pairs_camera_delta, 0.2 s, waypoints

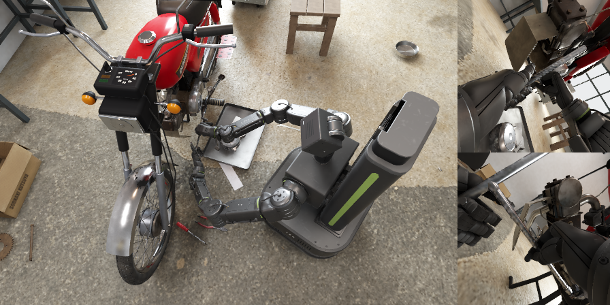R -171 -106 1566, -44 4 90, -84 -36 -40, 0, tips 11 45 97, 18 22 94, 5 39 51, -9 36 47, -19 35 43. L -131 -31 1525, 59 -81 4, 73 51 -46, 0, tips 49 -83 66, 19 -41 58, 4 -42 55, -10 -39 52, -25 -38 48. Base. Camera 1551, -7 -47 -88

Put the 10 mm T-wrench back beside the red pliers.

R: position x=+0 y=-1 z=+0 rotation rx=-0.1 ry=-0.2 rz=-0.4 thumb thumb_x=+9 thumb_y=+30 thumb_z=-23 index index_x=+5 index_y=-21 index_z=-24 middle middle_x=+0 middle_y=-1 middle_z=+2 ring ring_x=+0 ring_y=+0 ring_z=+0 little little_x=+0 little_y=+0 little_z=+1 | L: position x=-1 y=+1 z=+0 rotation rx=+0.0 ry=+0.1 rz=-0.1 thumb thumb_x=+5 thumb_y=+2 thumb_z=+1 index index_x=+0 index_y=+0 index_z=-3 middle middle_x=+0 middle_y=-1 middle_z=-4 ring ring_x=+0 ring_y=-1 ring_z=-3 little little_x=+0 little_y=+0 little_z=-1 | base forward=+0 left=+0 turn_left=+0.0
